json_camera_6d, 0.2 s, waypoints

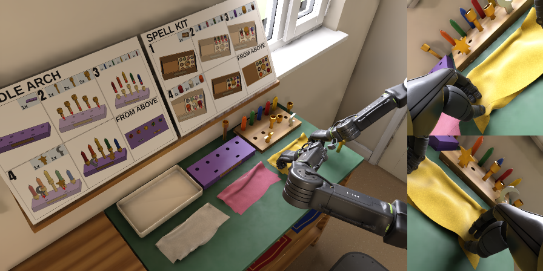R 477 56 1442, 0 70 72, -65 -54 53, 13, tips 13 27 105, 18 52 105, 3 52 105, -11 53 102, -24 54 92. L 345 129 1375, 0 70 72, 65 55 -53, 12, tips 12 -28 105, 17 -52 105, 3 -52 105, -11 -52 102, -23 -55 92. Base. Camera 1091, 0 -70 -72
{"right": {"position": [0.477, 0.056, 1.442], "rotation": [-0.757, 0.468, -0.456, -0.654, -0.541, 0.529], "gripper": 0.013, "thumb": [0.013, 0.027, 0.105], "index": [0.018, 0.052, 0.105], "middle": [0.003, 0.052, 0.105], "ring": [-0.011, 0.053, 0.102], "little": [-0.024, 0.054, 0.092]}, "left": {"position": [0.345, 0.129, 1.375], "rotation": [0.758, -0.467, 0.455, 0.652, 0.546, -0.526], "gripper": 0.012, "thumb": [0.012, -0.028, 0.105], "index": [0.017, -0.052, 0.105], "middle": [0.003, -0.052, 0.105], "ring": [-0.011, -0.052, 0.102], "little": [-0.023, -0.055, 0.092]}, "base": [0.000, 0.000, 0.000]}

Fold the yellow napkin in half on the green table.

{"right": {"position": [0.480, 0.059, 1.441], "rotation": [-0.758, 0.468, -0.455, -0.653, -0.541, 0.531], "gripper": 0.013, "thumb": [0.013, 0.027, 0.105], "index": [0.018, 0.052, 0.105], "middle": [0.003, 0.052, 0.105], "ring": [-0.011, 0.053, 0.102], "little": [-0.023, 0.054, 0.092]}, "left": {"position": [0.348, 0.132, 1.372], "rotation": [0.758, -0.467, 0.455, 0.652, 0.545, -0.528], "gripper": 0.013, "thumb": [0.013, -0.026, 0.105], "index": [0.017, -0.052, 0.106], "middle": [0.003, -0.052, 0.105], "ring": [-0.011, -0.052, 0.102], "little": [-0.023, -0.055, 0.092]}, "base": [0.000, 0.000, 0.000]}
